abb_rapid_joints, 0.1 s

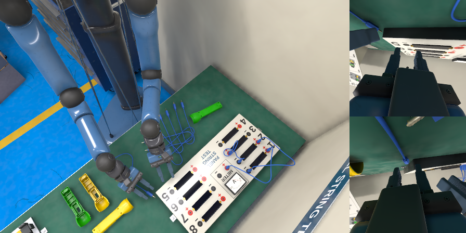R joints -25 27 62 32 -42 139, 655 144 36, 51 63 -59, -78 63 0, 34. L joints -4 3 106 -16 -63 -160, 606 234 75, 72 20 -67, -26 97 1, 34. Torso joints 657. Base. Camera 784 252 1011, -43 5 -90, 12 99 -1
T_ROB_R: MoveAbsJ [-25.3,26.6,61.9,31.9,-42.1,139.2], vmax, fine, tool0;
T_ROB_R: g_MoveTo 34.3;
T_ROB_L: MoveAbsJ [-3.9,2.7,105.6,-16.0,-62.8,-159.9], vmax, fine, tool0;
T_ROB_L: g_MoveTo 33.8;
Set_torso [657.2];
Set_base [0.0,0.0,0.0];

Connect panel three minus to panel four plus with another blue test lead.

T_ROB_R: MoveAbsJ [-25.2,27.4,58.0,34.0,-40.0,136.0], vmax, fine, tool0;
T_ROB_R: g_MoveTo 27.3;
Set_base [0.2,0.0,0.0];
